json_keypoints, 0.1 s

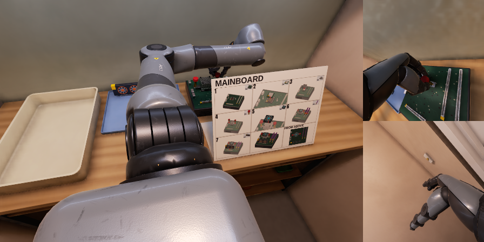R 513 -296 405, 79 61 -4, 61 -79 8, 96, tips 17 -13 122, 29 106 124, 6 107 125, -18 107 121. L 362 710 133, 1 0 -100, 66 -75 0, 16, tips 17 -30 123, 25 -63 124, 6 -63 124, -14 -43 56. Head 79 49. Camera 65 77 579, 13 64 -75, 98 -19 0
{"right": {"points": [418.3, -369.5, 410.2, 477.6, -250.5, 400.6, 548.7, -341.7, 409.5], "thumb": [16.8, -12.7, 121.9], "index": [29.1, 105.9, 123.5], "middle": [5.6, 107.0, 124.6], "ring": [-18.0, 106.8, 121.1]}, "left": {"points": [361.0, 709.4, 252.7, 374.2, 696.2, 132.7, 350.2, 723.7, 132.6], "thumb": [17.3, -29.9, 123.3], "index": [25.0, -63.1, 124.3], "middle": [5.6, -62.7, 124.5], "ring": [-13.6, -42.8, 56.2]}, "head": [1.377, 0.855]}

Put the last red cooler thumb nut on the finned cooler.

{"right": {"points": [418.2, -369.3, 410.3, 477.5, -250.4, 400.7, 548.5, -341.6, 409.5]}, "left": {"points": [361.0, 709.5, 250.5, 369.4, 701.8, 130.6, 355.1, 718.2, 130.5], "thumb": [18.3, -43.0, 119.8], "index": [24.0, -55.9, 122.3], "middle": [5.6, -56.7, 122.1], "ring": [-13.4, -42.4, 56.7]}, "head": [1.374, 0.856]}
